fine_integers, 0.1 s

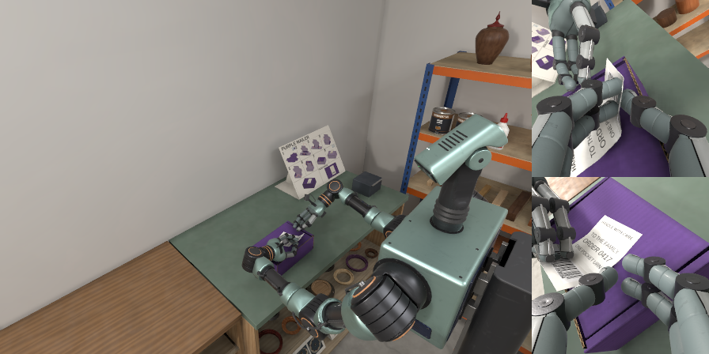R 614 -163 100, 22 81 -54, 83 -45 -34, 3, tips 0 -11 145, 12 10 147, -12 8 146. L 564 -78 102, -2 -95 -30, -82 19 -55, 0, tips 0 6 145, 12 -6 147, -12 -8 146. Base. Camera -71 686 1008, 61 -60 -51, -71 -70 -4
61404,-16345,9952,-20394,-9748,-8070,270,0,-1082,14510,1151,1006,14676,-1152,791,14567,56418,-7755,10164,9792,-19258,14010,0,0,645,14525,1152,-559,14674,-1151,-792,14637,0,0,0

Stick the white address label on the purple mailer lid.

61232,-16371,9271,-20457,-9744,-7990,388,0,-1112,14522,1151,993,14679,-1151,1064,14675,56618,-7745,10976,9780,-19244,13998,0,0,-170,14084,1152,138,14358,-1151,-211,14350,-1,-15,3
